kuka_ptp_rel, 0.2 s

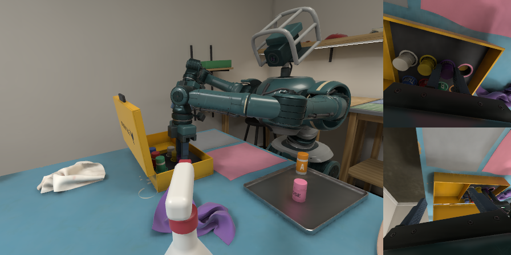R joints 125 56 -99 114 -80 76 -145, 466 -185 167, 46 21 -86, -43 90 0, 100. L joints 98 16 -88 64 -90 94 -128, 583 87 49, 10 1 -100, -7 100 0, 28. Torso joints 259. Base. Camera 792 669 338, -38 -88 -29, -91 41 -6

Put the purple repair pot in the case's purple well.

L: GRIP(42.9)
